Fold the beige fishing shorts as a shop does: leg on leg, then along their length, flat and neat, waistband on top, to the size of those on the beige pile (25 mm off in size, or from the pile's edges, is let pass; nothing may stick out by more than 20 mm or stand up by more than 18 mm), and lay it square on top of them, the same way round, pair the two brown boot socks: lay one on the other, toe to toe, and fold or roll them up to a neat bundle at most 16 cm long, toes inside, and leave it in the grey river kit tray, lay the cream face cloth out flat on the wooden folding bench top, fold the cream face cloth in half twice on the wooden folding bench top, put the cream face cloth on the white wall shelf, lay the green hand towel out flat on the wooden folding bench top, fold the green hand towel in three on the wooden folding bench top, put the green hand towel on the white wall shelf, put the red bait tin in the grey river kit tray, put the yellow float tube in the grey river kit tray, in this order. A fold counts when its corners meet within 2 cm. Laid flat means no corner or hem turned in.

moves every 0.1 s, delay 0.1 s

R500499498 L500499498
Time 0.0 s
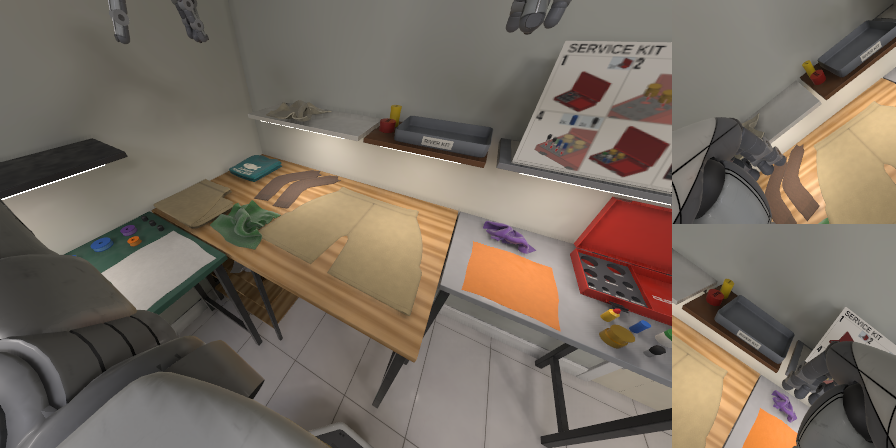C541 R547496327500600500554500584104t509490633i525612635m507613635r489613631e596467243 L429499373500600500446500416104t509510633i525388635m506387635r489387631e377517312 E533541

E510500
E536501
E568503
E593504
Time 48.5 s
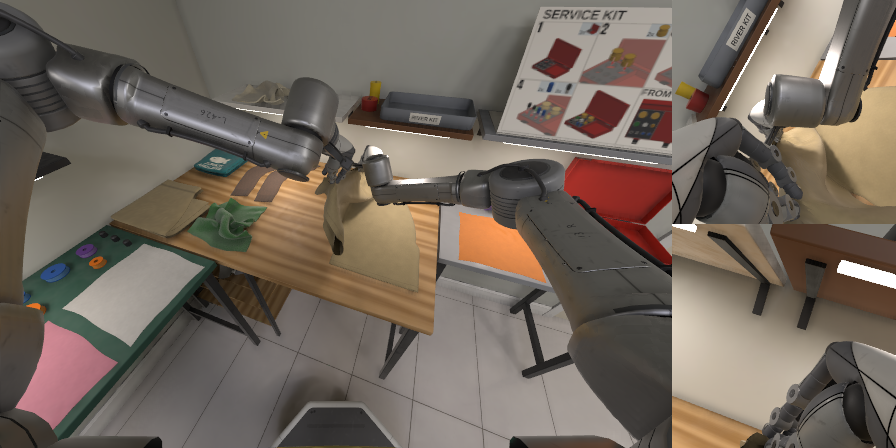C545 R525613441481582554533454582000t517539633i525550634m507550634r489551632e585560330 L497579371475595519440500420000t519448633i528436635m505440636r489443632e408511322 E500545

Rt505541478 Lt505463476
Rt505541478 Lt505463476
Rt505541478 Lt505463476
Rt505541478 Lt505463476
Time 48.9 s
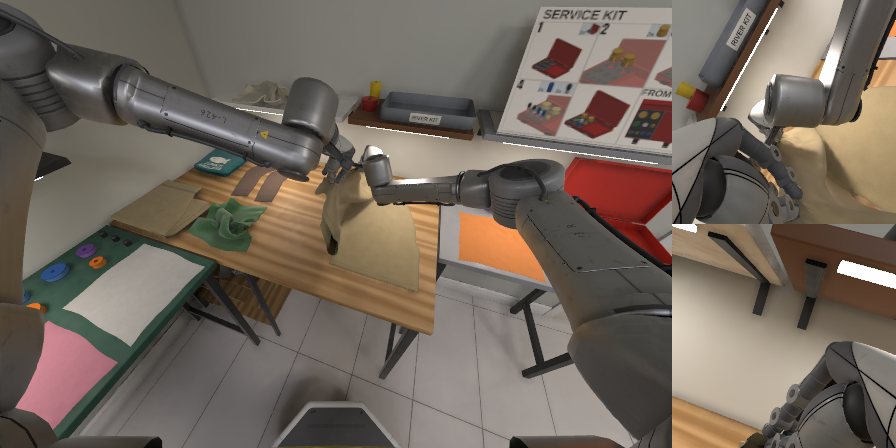C545 R525613441481582554533454582000t517539633i525550634m507550634r489551632e585560330 L497579371475595519440500420000t519448633i528436635m505440636r489443632e408511322 E500545

Rt505541478 Lt505463476
Rt505541478 Lt505463476
Rt505541478 Lt505463476
Rt505541478 Lt505463476
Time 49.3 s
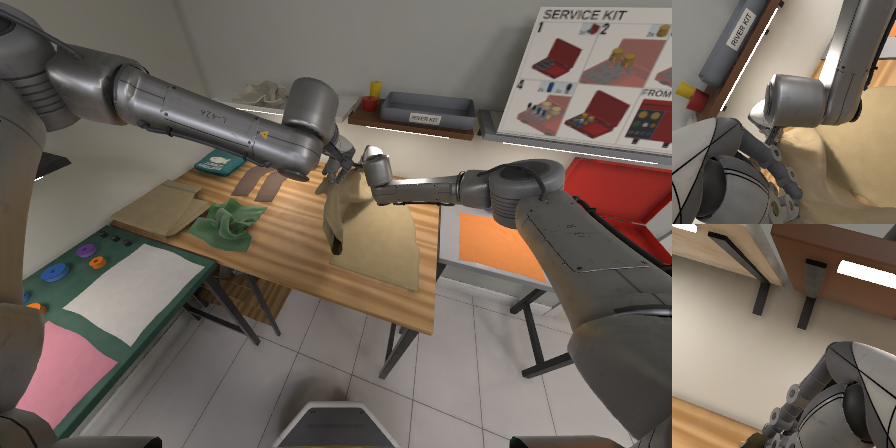C545 R525613441481582554533454582000t517539633i525550634m507550634r489551632e585560330 L497579371475595519440500420000t519448633i528436635m505440636r489443632e408511322 E500545

Rt505541478 Lt505463476
Rt505541478 Lt505463476
Rt505541478 Lt505463476
Rt505541478 Lt505463476
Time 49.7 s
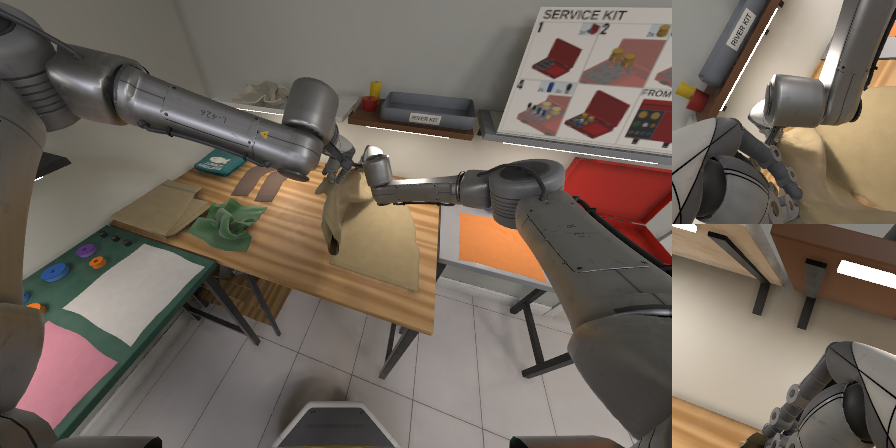C545 R525613441481582554533454582000t517539633i525550634m507550634r489551632e585560330 L497579371475595519440500420000t519448633i528436635m505440636r489443632e408511322 E500545

Rt505541478 Lt505463476
Rt505541478 Lt505463476
Rt505541478 Lt505463476
Rt505541478 Lt505463476
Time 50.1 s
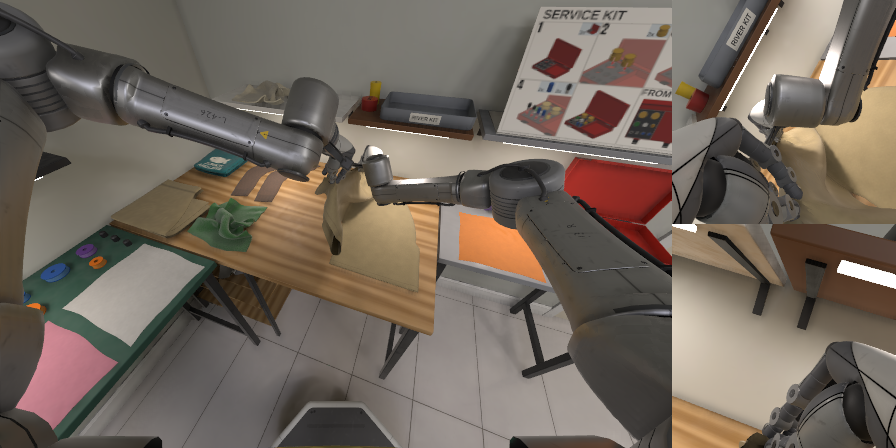C545 R525613441481582554533454582000t517539633i525550634m507550634r489551632e585560330 L497579371475595519440500420000t519448633i528436635m505440636r489443632e408511322 E500545

Rt505541478 Lt505463476
R499500500t505541478 L495499497t505463476
R496501498t505541478 L488500497t505463476
R493501497t505541478 L480502497t505463476e485501494
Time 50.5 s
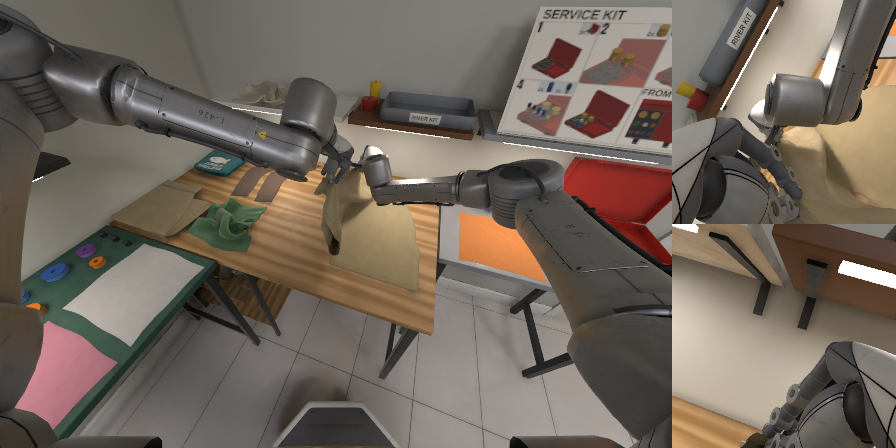C545 R524613441480582554533454582000t517539633i525550634m507550634r489551632e585560330 L496579371475595519440500420000t519448633i528436635m505440636r489443632e408511322 E500545

R491502496t505541478 L476504497t505463476
R493502496t505541478 L478506497t505463476
R495503497t505541478e492503502 L482508497t505463476
R499503499t505541478 L490510497t505463476
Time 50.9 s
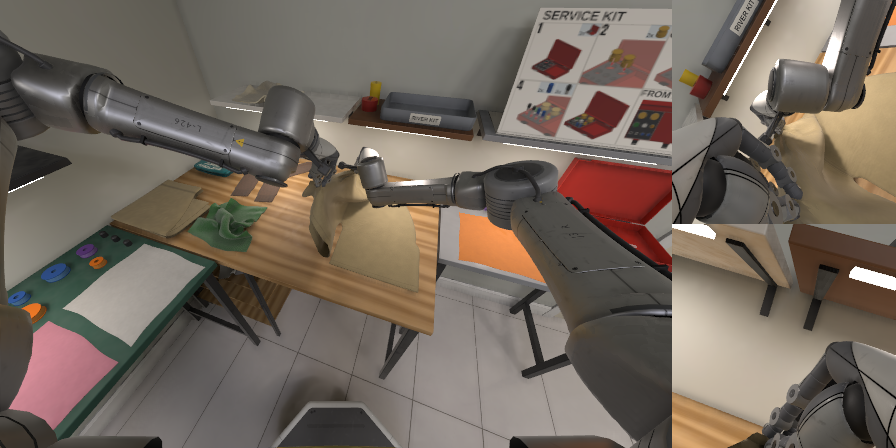C545 R521613439481582554533454582000t517539633i525550634m507550634r489551632e584561330 L487582371476595519440501420000t519448633i528436635m505440636r489443632e400513319 E500545

R502504500t505541478 L496512498500500501500t505463476
R507504501500500501500t505541478 L502516498t505463476
R510504502t505541478 L507519497501500501500t505463476
R512504502500500501500t505541478 L510519497501500502500t505463476
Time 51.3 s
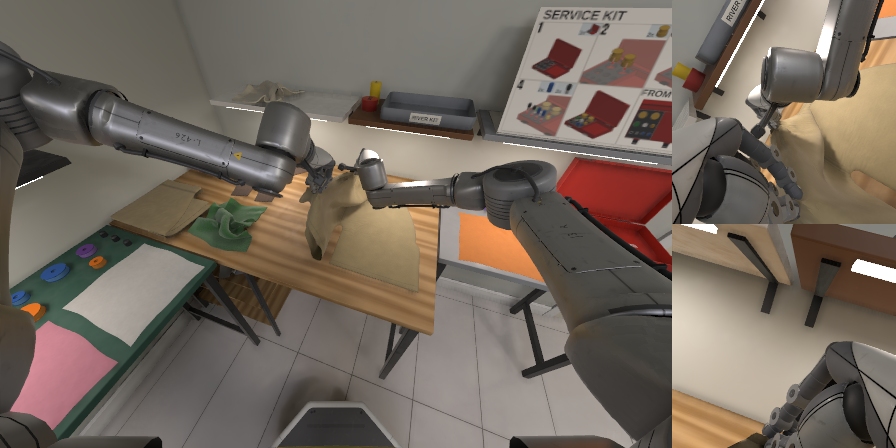C545 R522615439480582554533454582000t517539633i525550634m507550634r489551632e583561330 L486588371475595519440500420000t519448633i528436635m505440636r489443632e398516319 E500545

R512504502500499502500t505541478 L511517497t505463476
R513503501500499502500t505541478 L513515497501500502500t505463476e516507510
R513502500500499502500t505541478 L516513496t505463476
R513502500499500502500t505541478 L519511495501500502500t505463476
